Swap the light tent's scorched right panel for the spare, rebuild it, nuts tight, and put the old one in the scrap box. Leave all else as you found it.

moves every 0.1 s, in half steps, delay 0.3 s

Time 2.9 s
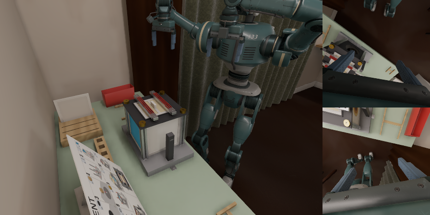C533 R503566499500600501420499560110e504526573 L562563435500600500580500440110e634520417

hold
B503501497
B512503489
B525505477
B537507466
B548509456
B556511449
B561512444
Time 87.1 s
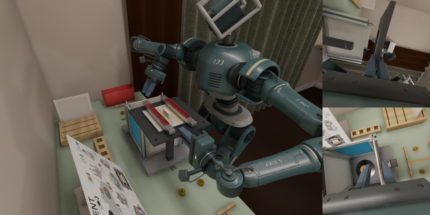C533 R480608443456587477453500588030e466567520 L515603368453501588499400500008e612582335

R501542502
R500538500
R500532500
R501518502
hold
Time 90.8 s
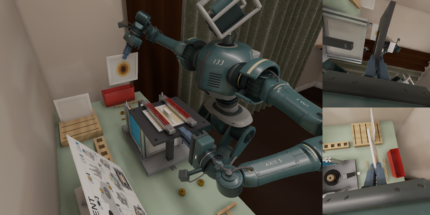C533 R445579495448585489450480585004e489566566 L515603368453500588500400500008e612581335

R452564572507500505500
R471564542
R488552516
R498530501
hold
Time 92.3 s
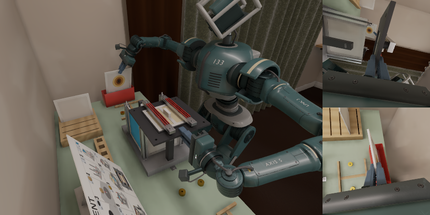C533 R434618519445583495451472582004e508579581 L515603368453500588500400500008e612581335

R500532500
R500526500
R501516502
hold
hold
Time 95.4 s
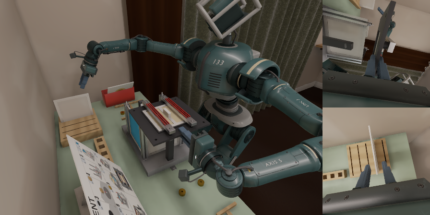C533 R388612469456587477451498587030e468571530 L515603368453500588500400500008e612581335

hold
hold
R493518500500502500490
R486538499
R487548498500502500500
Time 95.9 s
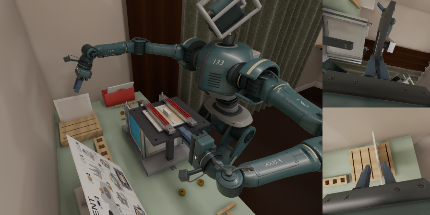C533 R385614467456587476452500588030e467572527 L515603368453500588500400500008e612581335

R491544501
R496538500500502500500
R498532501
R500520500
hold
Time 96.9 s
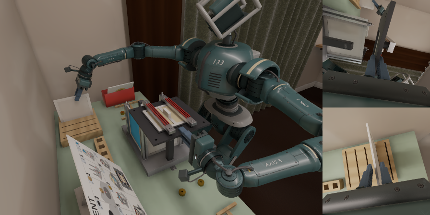C533 R383628467456587477453499589020e466578525 L515603368453500588500400500008e612581335

hold
hold
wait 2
R500474500
R501448502
R505426501
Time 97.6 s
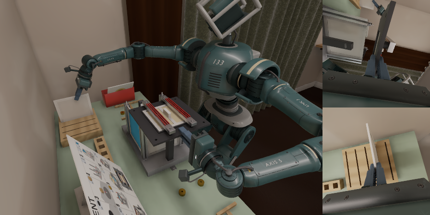C533 R383628466456587477454499589004e466578524 L515603368453500588500400500008e612581335

R512420500
R534418503
R563424505e514462548
R588434509e521466564
R602444508500500500500e523474563
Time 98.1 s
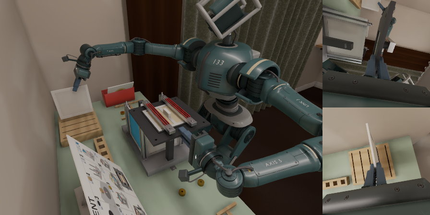C533 R386610466456587477453500588004e467570527 L515603368453500588500400500008e612581335

R606448507e525480559
R606446507e524482549
R609444508e524480541
R609446508
R609446508
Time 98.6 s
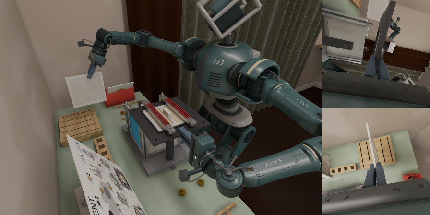C533 R412593468455586477453499588004e473563543 L515603368453500588500400500008e612581335

R608446506
R608446506
R609446504
R610452494
R610462478e504456479
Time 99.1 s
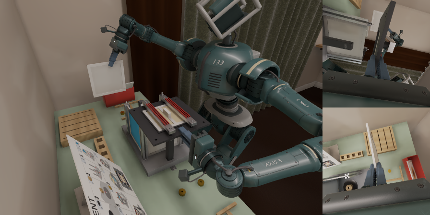C533 R441578469455586477453500588004e479558550 L515603368453500588500400500008e612581335

R607476456502500499500e497448460
R601492439e491448438
R592504428e490450423
R583508424e492452414
R568508435e497460423
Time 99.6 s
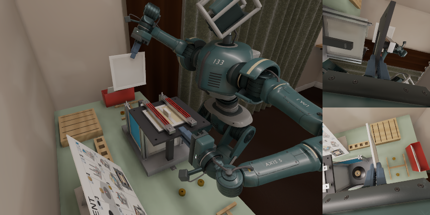C533 R471570459455587477453499589004e479547542 L515603368453500588500400500008e612581335

R549506453
R525504476
hold
R500500500
hold
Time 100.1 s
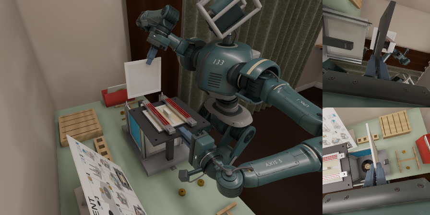C533 R484571446456587477453499588004e478538525 L515603368453500588500400500008e612581335

hold
R497504495
R493510492498502501500
R494516494
R499518498500500500500
R501514502
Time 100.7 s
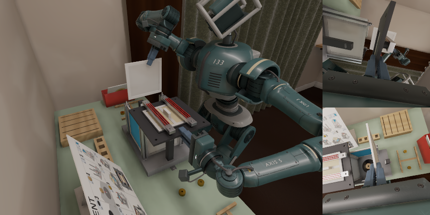C533 R483573445456587477454500589004e478538525 L515603368453500588500400500008e612581335

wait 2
R500498500
hold
R500504500
R500508500
R500510500
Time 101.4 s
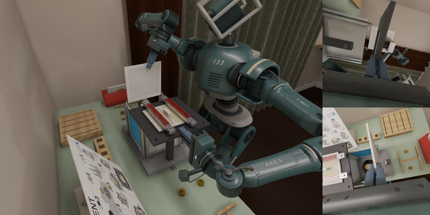C533 R483575445456587477454500589004e477539525 L515603368453500588500400500008e612581335

R501510502
R501510502
R500510500
hold
hold
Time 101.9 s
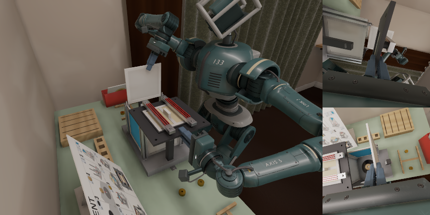C533 R483578445456587477454500589004e476540525 L515603368453500588500400500008e612581335

hold
R501530502
R501560502
R500582500
R500588500e485530495
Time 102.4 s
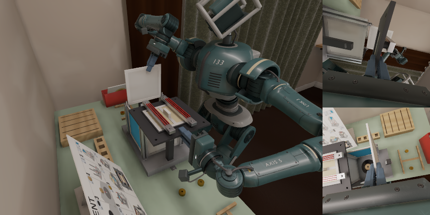C533 R483581445456587477454500589004e476542524 L516603368453500588500400500008e612581335

R500590500
R501590502
R501586502
R500578500
R500560500
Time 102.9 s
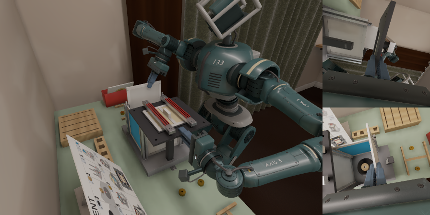C533 R483604445455587477454500589004e471551522 L515603368453500588500400500008e612581335

R502540499
R503528501
R501524502
R500514500
R500504500
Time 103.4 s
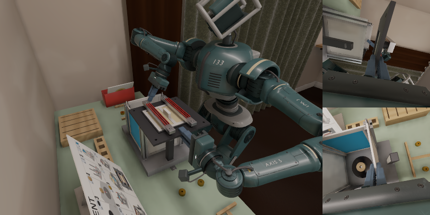C533 R483619445455587478454499589004e468558519 L515603368453500588500400500008e612581335

hold
hold
R500500500500500500526
hold
hold
hold
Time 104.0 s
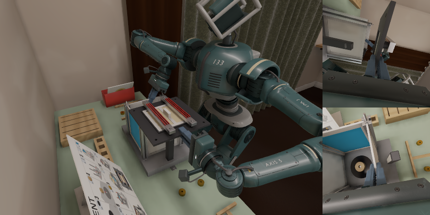C533 R483621445456587478454499589004e468560519 L515603368453500588500400500008e612581335

hold
hold
R501488502
R501468502
R499444505501500497510e513466518
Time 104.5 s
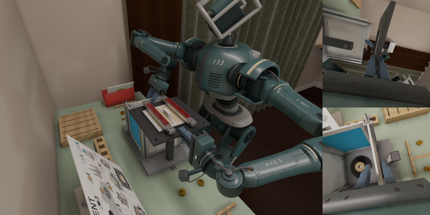C533 R483621445456587478454499589030e468560519 L515603368453500588500400500008e612581335

R495422512503500494500
R490414527511500482500
R486420548519500468500
R483426563522500459500
R483432570524500454500
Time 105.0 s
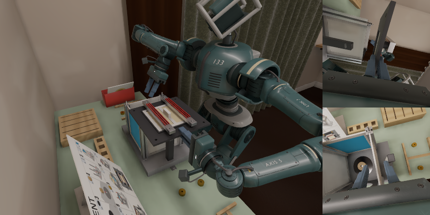C533 R482605448461590480454499589040e471552526 L516603368453500588500400500008e612581335

R485442562522498459500
R489454548519498468500
R494470529511500480500
R498488513
hold
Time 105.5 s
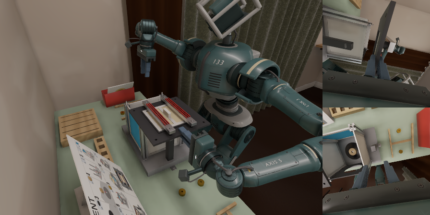C533 R478588464496600498452500588040e474552537 L515603368453500588500400500008e612581335

hold
hold
hold
R500500500 L489496525
L479498552
L473498573503502501500
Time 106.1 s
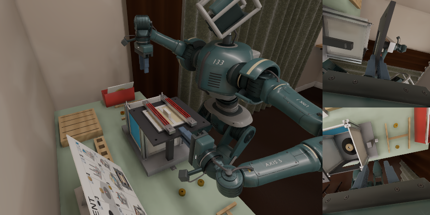C533 R478587465500600500453500588040e474552537 L515603368453500588500400500008e612581335

L470498580501502502500
L469498585501502502500e466496494
L469498585e462494494
L469500583503502501500e460502495
L472504574e459508496
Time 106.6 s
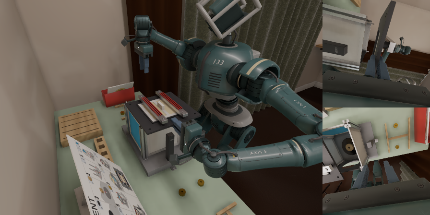C533 R478587465500600500453500588040e474552537 L508603386453502588499400502008e607581334

L478514554e464510498
L486518531502500503500e477514500
L495514515e487512501
Le500508500
hold
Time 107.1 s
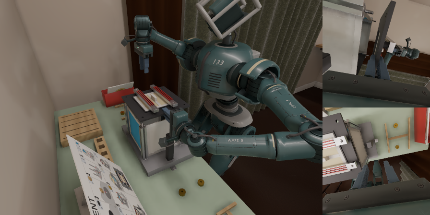C533 R478587465500600500453500588040e474552537 L501607402453503588499400503008e597582333

hold
L500498500
L500502500
L502506499503500501500
L502506499
L500508500503500501500
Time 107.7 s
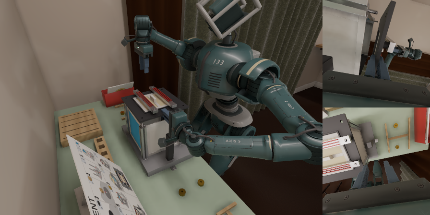C533 R478587465500600500453500588040e474552537 L501607403453503588499400503008e596583333

L500508500502500499500
L500508500500500500500
L500508500
L501508502501500502500
L500504500
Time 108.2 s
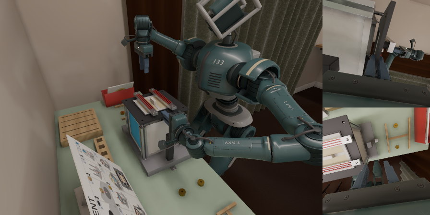C533 R478587465500600500453500588040e474552537 L501611402453506588497400505008e596583333

hold
hold
hold
L500500500497500499510
L500498500497500499505
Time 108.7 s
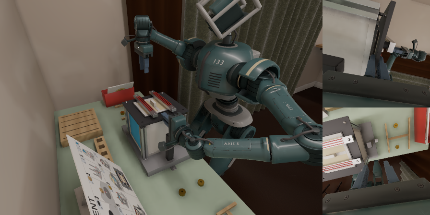C533 R478587465500600500453500588040e474552537 L501612403453506588497400505008e595584333

hold
hold
L504500495
L509498488
L511498482
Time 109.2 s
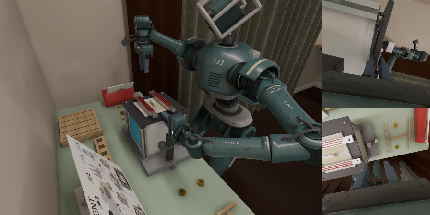C533 R478587465500600500453500588040e474552537 L501612403453508588496400507013e595584333

L511498480
L508498482
hold
L501498497500500500540
L502500499500500500540
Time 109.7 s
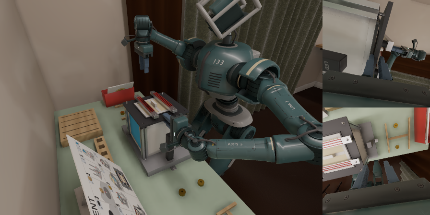C533 R478587466500600500453500588040e474552537 L504612399453507588496400506013e599583333

L502500499500500500540
L500500500500500500532
L500498500
hold
hold
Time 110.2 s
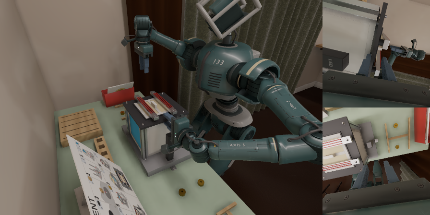C533 R478587465500600500453500588040e474552537 L504612398453508588496400507041e599583333

hold
hold
hold
hold
hold
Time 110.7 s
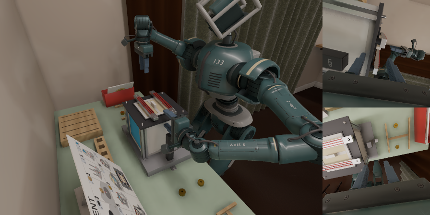C533 R478587465500600500453500588040e474552537 L504611398453508588496400507055e599583333

L500502500
hold
hold
hold
R497506518500504500500 L512500477
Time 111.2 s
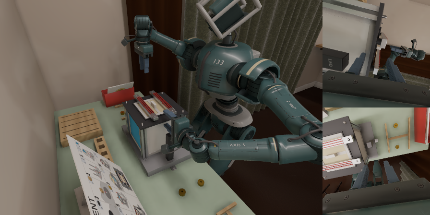C533 R478587465500600500453500588040e474552537 L504612398453508588496400507055e599583333

R492514537500510500500 L525502451500500500485
R486522559500516500500e520520558 L535504429491500496500
R483528575500518500500 L539510420480498489500
R482532585500520500500 L531518426466496478500
R482538585500522500500 L520526442455496471500
R481548583500522500500 L509528453449496467500
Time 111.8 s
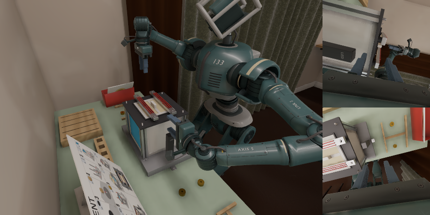C533 R476590475500600500460500592040e478556549 L509613387453513587494401511040e608581334

R483556577502520499500 L508528458446496467500
R485566566502518499500 L509526460446496467500e486468499
R487574554500516500500 L509526456449494467500e481462499
R490584543500514500500 L509526453449494467500
R491590533500512500500 L512528453446494467500
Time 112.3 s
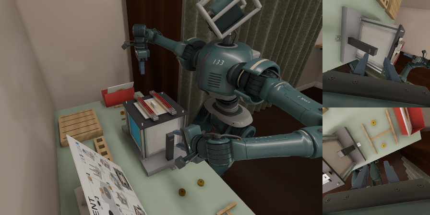C533 R471603497500600500478500598040e489569567 L514619373460559570468419550040e610574334

R495594519500510500500 L512534453446494467500
R498594508 L512544453449496467500
R499596503500504500500 L512562453450496469500
R500594500498506501500 L510578457453496472500
R499592498 L508598470467496480500
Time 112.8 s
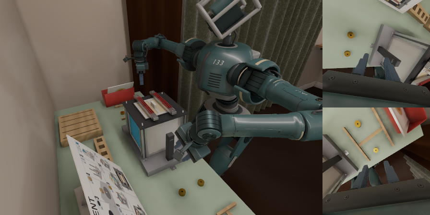C533 R469629506500600500490500599040e497577575 L518628359484595526445470578040e600565334

R499586498500504500500 L503606482481498488500e457530497
R499568498500504500500 L502590492491500496500
R500548500 L502564499497500499500
R500526500 L501532502
hold
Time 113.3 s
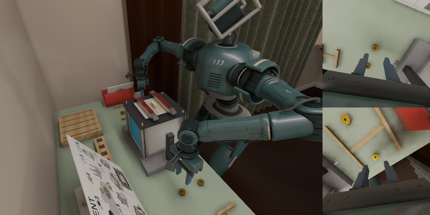C533 R469653506500600501494499600040e495580573 L520652352500600500441500581040e587568334

hold
hold
L500500500
R500502500500500500496 L500502500500500500496
R502514499500502500500e494496497 L500516500500498500500
R503528498e489498493 L500528500
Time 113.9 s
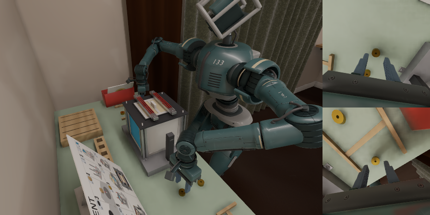C533 R469656506500600500494500600040e495581573 L520656352500600500441500581040e586570334

R502532496e489500493 L500534500500498500500
R503532498 L500532500e493522500
R502528499 L500528500e499524498
R502524499 L502524499e503522498
R500516500 L502514499
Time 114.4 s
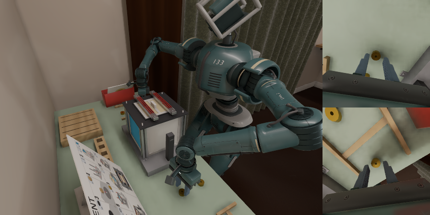C533 R470663506500600500495500600036e493580571 L520664352500600500440500580036e584573334

L500504500
hold
hold
R500498500500500500480 L500500500500500500480
hold
hold
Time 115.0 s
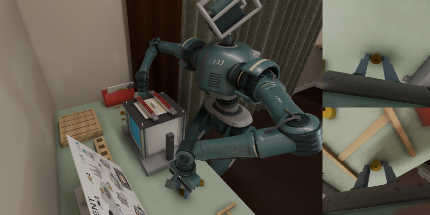C533 R470666506500600500495500600036e492581570 L520666352500600500440500580036e584576334

hold
R500496500 L500496500
R500476500 L500476500
R500448500500498500500 L500450500500496500500
R501416502500486500500 L500420500500486500500
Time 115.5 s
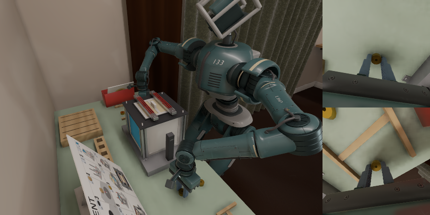C533 R470665506500600500495500600025e492581570 L520666352500600500440500580025e584576334

R501390502500474500500 L502396499500474500500
R500380500500466500500 L502384499500468500500e523456503
R500378500502464499500 L502382499500464500500
R501380502502462499500 L501384502500462500500
R502380499503462501500 L501384502502462499500
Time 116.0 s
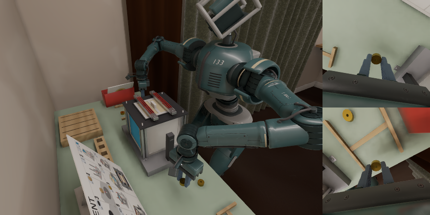C533 R470642505500600500479500598025e497578575 L520644352500600500428500569025e590568334

R505378493503460501500 L498382504501460497500
R510382485502458499500 L491384508499458498500
R519390466502452499500e464454466 L476390523500454500500e475446517
R533404446502448499500 L462402538502448499500
R546426424502446499500 L444422556500444500500
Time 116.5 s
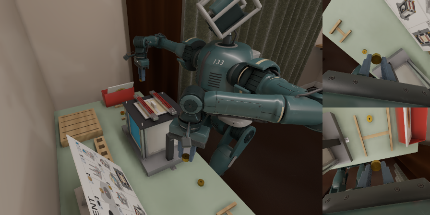C533 R472607503500600500442500581025e494573572 L518609353500600500406500534025e592558336

R555454408501450497500 L431446568500444500500
R560478400499452498500 L423470578500448500500
R564492395500456500500e453446404 L417486583501450502500
R565500393500458500500e458448392 L415496584501452502500
R563502394499460498500e465458388 L417500581503454501500
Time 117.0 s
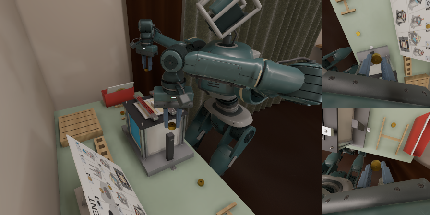C533 R485592481500600501411499546025e481559554 L501593370501600500401501485025e575545344

R559508403498462497500e474470392 L425508574503458501500
R551514417499468498500e482480402 L435514563500464500500
R532528447497480499500e487498438 L461526537498478501500
R512538477497492499500e490512476 L486536515
R501528495 L498526504501498502500
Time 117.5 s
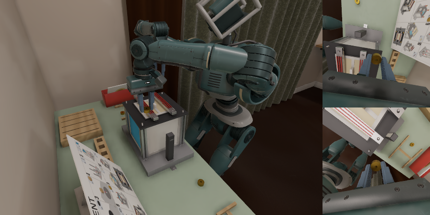C533 R500594456500600501401500514025e473548525 L482595389501600500414501450025e552540360

hold
hold
hold
R497518499 L499520498
R496536500 L499538498
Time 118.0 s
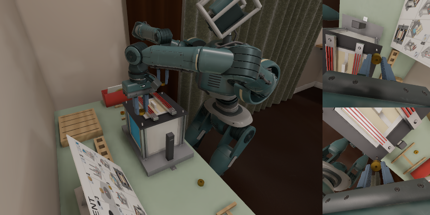C533 R501598455500600500401500512025e471550523 L481599390500600500415500448025e550542361

R497540502 L499540498
R498532501 L499530498
R500528500 L502526499
R500524500 L500524500
R500522500 L500522500
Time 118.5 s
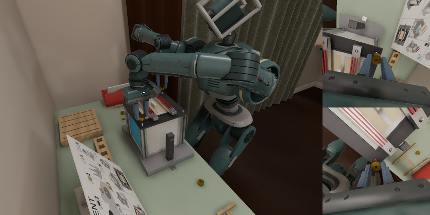C533 R500606455500600500401500512025e470554523 L481607390500600500415500448025e549545359

R501520502 L500520500
R500512500 L500512500
hold
hold
R500506500500548500500e504488502 L500502500500550500500
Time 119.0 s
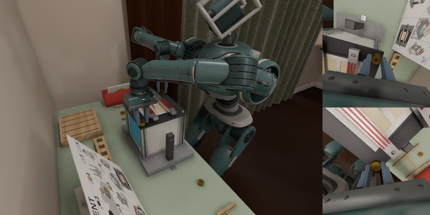C533 R500611455500600500401500512025e469556522 L481612390500600500415500448025e549547359

R500506500498596501500 L500502500500600500500
R500506500498618501500e508476502 L500502500500620500500e499516494
R500506500498620501500 L500502500500622500500
R500506500498620501500 L500502500500620500500
R500506500500620500500e511474498 L499502498500622500500
